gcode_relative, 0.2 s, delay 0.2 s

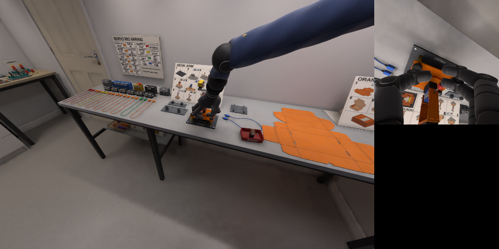R 753 -68 867, 37 10 -92, -17 98 4, 20, tips 0 -22 159, 15 20 160, -15 20 160. Base. Head 3 38. Camera 141 0 1283, 78 4 -62, 5 -100 0

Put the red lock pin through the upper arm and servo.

G91 G1 X7.8 Y-3.2 Z0.7 A0.0 B0.0 C0.0 S19.8
